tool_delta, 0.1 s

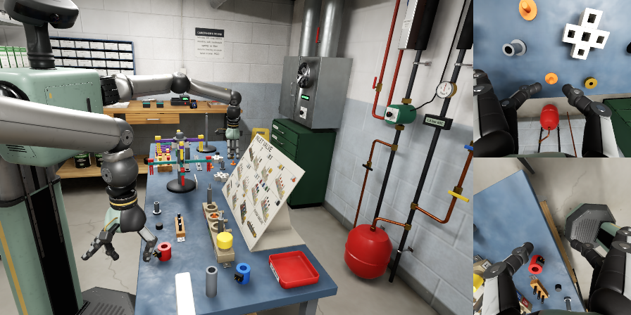R -245 477 551, 1 100 0, -100 1 3, 61, tips 0 -41 144, 23 100 131, 0 38 146, -23 102 129. L -4 495 1415, 0 100 -1, -10 1 99, 33, tips 0 26 145, 23 -101 131, 0 -25 146, -23 -101 131. Base. Camera 564, 2 35 94, 100 -5 0

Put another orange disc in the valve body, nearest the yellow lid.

R500500500500500500501t500500500i500503497m500500500r500500501 L500500500500500500499t500499500i500498498m500500500r500498498 B500500500
